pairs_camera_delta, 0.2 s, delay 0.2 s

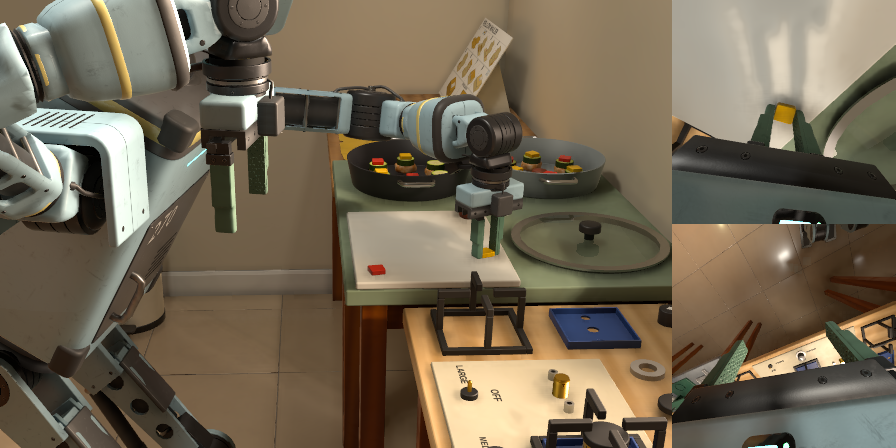R -100 -25 938, 0 93 36, 19 -36 91, 110. L 264 44 1540, 0 93 37, 88 -17 44, 26. Base. Camera 629, 0 -93 -36

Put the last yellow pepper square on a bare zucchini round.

R: position x=+0 y=+0 z=+0 | L: position x=+0 y=-15 z=-5 rotation rx=+0.0 ry=+0.1 rz=+0.0 grip=-2
